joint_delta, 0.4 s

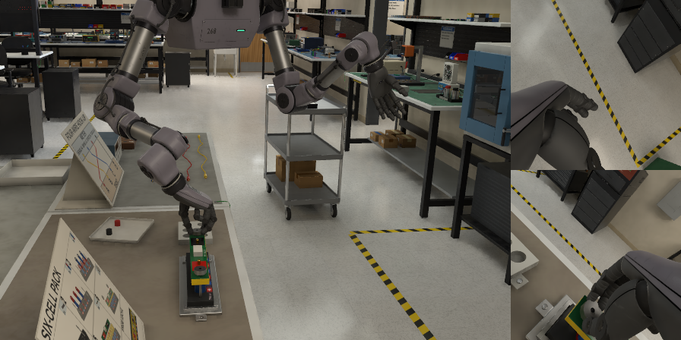R joints -6 29 91 65 -72 -73, 371 -353 104, 0 0 -100, 40 91 0, 18, tips 14 30 124, 22 64 126, 5 62 125, -12 42 56, -28 40 51. L joints 17 0 114 -20 -106 141, 526 348 388, 81 -4 -58, 45 -61 66, 96, tips 15 12 123, 26 -105 124, 5 -106 125, -16 -106 122, -40 -102 103. Torso joints 766. Base. Camera 1445 -1174 672, -69 66 -29, 69 72 2

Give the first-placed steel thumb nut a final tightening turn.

R467499532470567601485t510539481i498479491m500483491r500499501l500500500 L500500500500500500500t500500500 B500500500
